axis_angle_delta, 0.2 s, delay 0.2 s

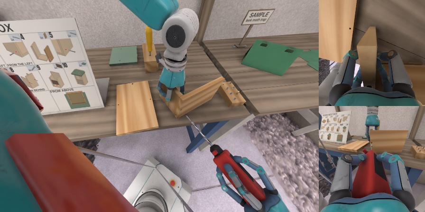R 266 -90 909, 40 92 2, 65 -27 -71, 34, tips 0 -24 122, 22 0 122, 0 23 122, -26 0 122. L 375 163 913, -4 2 -100, 93 36 -3, 16, tips 0 14 121, 16 0 122, 0 -16 123, -16 0 122. Base. Head 35 55. Camera 135 41 1224, 47 33 -82, 57 -82 0

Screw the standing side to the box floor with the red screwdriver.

right position: 0.2 0.6 0.2; gripper: 1.9; thumb: -0.1 3.9 -3.0; index: -4.4 -0.1 -4.7; middle: -0.4 -4.7 -5.2; ring: 5.2 -0.1 -5.5
left position: 0.0 0.0 0.0; gripper: 0.1; thumb: 0.0 -3.5 -3.2; index: -4.4 0.0 -5.4; middle: 0.0 4.5 -5.9; ring: 4.5 0.0 -5.6
base: 0.0 0.0 0.0
